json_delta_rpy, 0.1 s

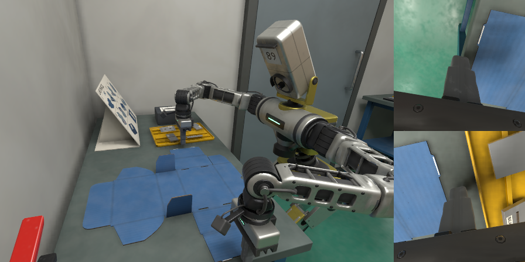R 438 -193 826, 0 0 -100, -1 -100 0, 0. L 442 401 825, 0 0 -100, -1 -100 0, 0. Base. Camera 661 690 1269, -29 -87 -39, -95 30 3

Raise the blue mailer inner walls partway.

{"right": {"position": {"x": 0.5, "y": 1.0, "z": -5.1}}, "left": {"position": {"x": -1.0, "y": -1.8, "z": -5.0}}}
